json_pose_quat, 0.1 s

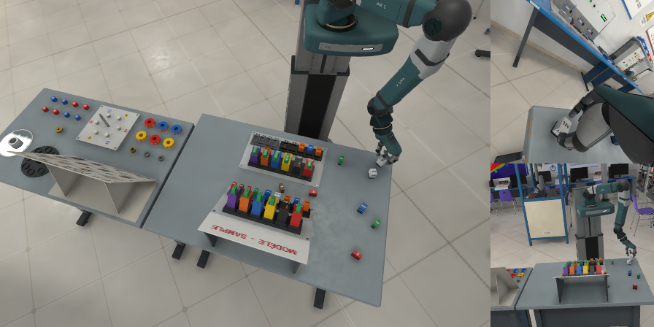R 365 252 48, 2 -2 -100, 77 64 0, 21, tips 15 22 124, 15 72 125, 7 43 74. Base. Camera 1026 -186 1044, -51 -10 -86, -11 99 -5
{"arm": {"position": [0.365, 0.252, 0.048], "rotation": [0.012, 0.425, 0.905, -0.007], "gripper": 0.021, "thumb": [0.015, 0.022, 0.124], "index": [0.015, 0.072, 0.125], "middle": [0.007, 0.043, 0.074]}, "base": [0.000, 0.000, 0.000]}

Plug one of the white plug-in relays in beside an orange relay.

{"arm": {"position": [0.365, 0.253, 0.040], "rotation": [0.013, 0.425, 0.905, -0.006], "gripper": 0.016, "thumb": [0.015, 0.024, 0.124], "index": [0.015, 0.068, 0.125]}}
